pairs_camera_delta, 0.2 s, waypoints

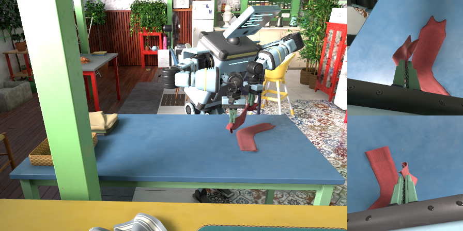R 294 26 1319, 3 93 38, -99 -2 12, 3. L 452 -72 1543, 1 92 38, 45 34 -83, 4. Base. Camera 663, -2 -92 -38

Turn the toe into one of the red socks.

R: position x=+13 y=+15 z=-3 rotation rx=-0.1 ry=+0.1 rz=+0.0 grip=-3 | L: position x=+13 y=+16 z=-3 rotation rx=-0.1 ry=+0.0 rz=+0.0 grip=+2 | base forward=+0 left=+0 turn_left=+0.0
